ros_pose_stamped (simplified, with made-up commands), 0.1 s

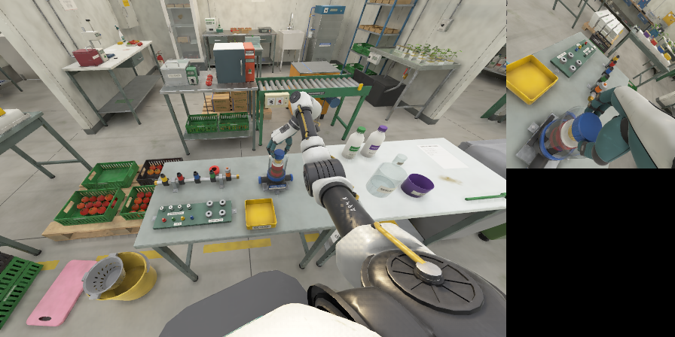R 559 -360 181, 0 0 -100, 16 99 0, 40, tips 13 19 124, 24 74 125, 6 75 125, -10 43 56, -22 42 51. Base. Head -22 46. Camera 68 -35 685, 64 -26 -72, -38 -93 0
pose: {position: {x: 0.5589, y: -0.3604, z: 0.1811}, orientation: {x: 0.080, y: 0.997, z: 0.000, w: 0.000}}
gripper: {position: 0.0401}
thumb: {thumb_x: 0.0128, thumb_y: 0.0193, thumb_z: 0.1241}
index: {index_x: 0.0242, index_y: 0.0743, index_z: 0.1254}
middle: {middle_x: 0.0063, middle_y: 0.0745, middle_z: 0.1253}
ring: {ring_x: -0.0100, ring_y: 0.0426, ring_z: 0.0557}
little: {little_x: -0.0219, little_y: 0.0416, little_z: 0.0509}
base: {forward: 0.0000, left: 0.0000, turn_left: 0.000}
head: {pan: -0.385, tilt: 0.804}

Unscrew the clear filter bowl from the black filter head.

pose: {position: {x: 0.5591, y: -0.3605, z: 0.1820}, orientation: {x: 0.004, y: 1.000, z: 0.001, w: -0.001}}
gripper: {position: 0.0251}
thumb: {thumb_x: 0.0159, thumb_y: 0.0514, thumb_z: 0.1141}
index: {index_x: 0.0223, index_y: 0.0573, index_z: 0.1214}
middle: {middle_x: 0.0060, middle_y: 0.0591, middle_z: 0.1202}
ring: {ring_x: -0.0100, ring_y: 0.0428, ring_z: 0.0555}
little: {little_x: -0.0212, little_y: 0.0408, little_z: 0.0515}
base: {forward: 0.0001, left: -0.0002, turn_left: 0.000}
